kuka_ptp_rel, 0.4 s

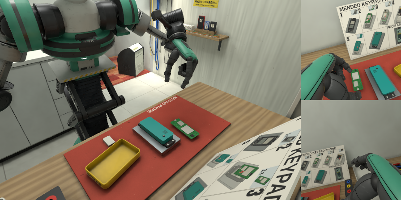R joints 2 29 54 139 78 -78 38, 406 -345 274, 51 66 -55, 86 -39 33, 96, tips 15 -12 123, 21 106 124, 4 106 125, -13 107 122, -28 104 102. L joints 48 47 -28 125 49 -81 65, 515 125 162, 8 -45 -89, -99 -12 -3, 32, tips 15 -14 125, 15 -79 126, 6 -44 73, -10 -40 65, -22 -39 58. Torso joints 212. Base. Camera 871 -253 425, -66 51 -55, 61 79 0

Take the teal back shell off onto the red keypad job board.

L: PTP_REL {A1 7.55, A2 -3.10, A3 -6.00, A4 -5.95, A5 7.26, A6 0.51, A7 -24.19}
L: GRIP(45.6)
